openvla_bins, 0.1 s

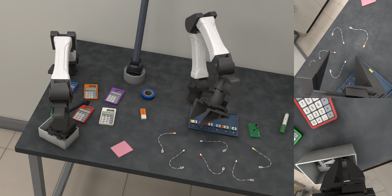R -309 141 1661, -9 76 64, 87 38 -32, 13. L 194 87 1633, -40 91 15, -36 -30 88, 75. Camera 1245, 9 -75 -66

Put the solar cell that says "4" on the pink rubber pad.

128 128 128 122 124 131 9 128 128 128 128 128 128 255
